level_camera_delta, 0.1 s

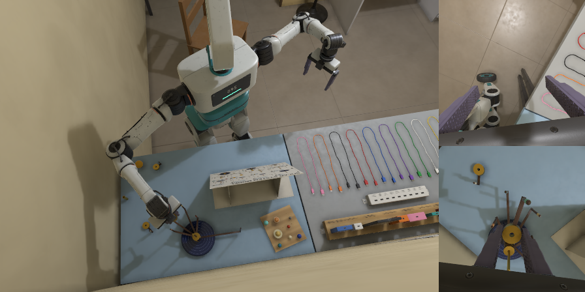R -265 1175 183, 0 100 1, 68 -1 74, 35. L 442 1128 865, 0 100 0, 68 0 -74, 128. Base. Camera 1395, -5 91 41, 100 5 0

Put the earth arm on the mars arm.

R547489463499496500490 L500500500500500500500 B500500500
